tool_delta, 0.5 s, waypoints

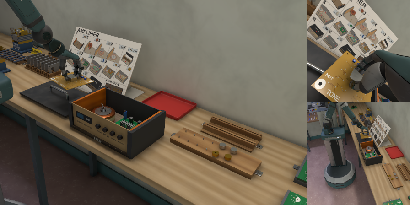R -328 567 1250, 1 100 -1, 72 0 70, 25, tips 15 27 124, 21 67 125, 4 67 125. Base. Camera 722, 2 48 88, 100 -5 0

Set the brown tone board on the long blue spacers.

R501501499500500500486t501512497i500493498m500495498 B575499479
